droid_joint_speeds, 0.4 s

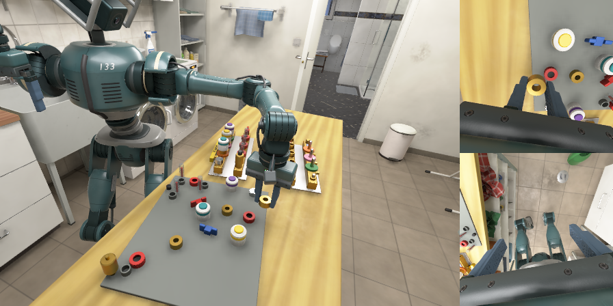R joints 122 27 -87 106 -57 98 -98, 347 -63 1152, 0 0 -100, 0 -100 0, 110. L joints 88 83 -84 80 -91 93 -26, 409 567 966, 0 0 -100, -40 -91 0, 31. Torso joints 380. Base. Camera 870 473 1383, -85 -1 -52, -5 100 6

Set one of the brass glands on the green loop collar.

[0.00, 0.00, 0.00, 0.00, 0.00, 0.00, 0.00, 0.00, -0.04, 0.51, 0.08, 0.07, 0.02, 0.05, -0.44, 1.00, 0.000, 0.000, 0.000, 0.000]
